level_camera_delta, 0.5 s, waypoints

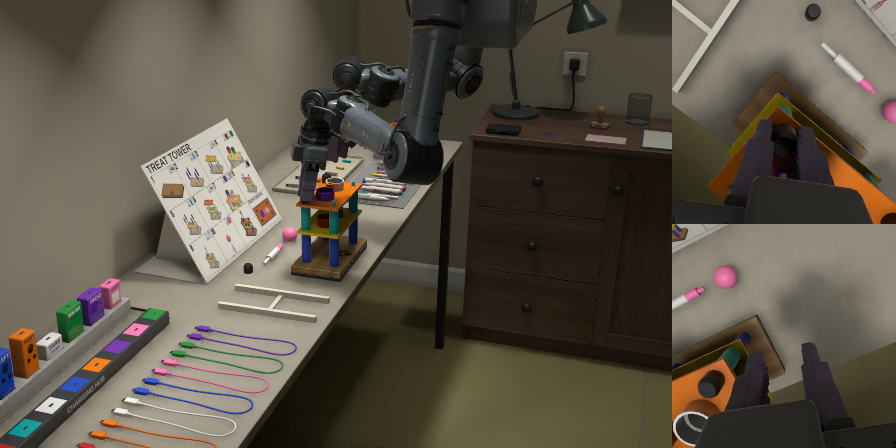R 6 707 2210, -13 99 9, 55 0 83, 30. L -66 733 2001, -16 99 -4, -20 1 98, 21. Base. Camera 926, 0 37 93, 100 0 0

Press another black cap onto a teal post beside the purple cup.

R500500500 L502511499500500500480 B500500500
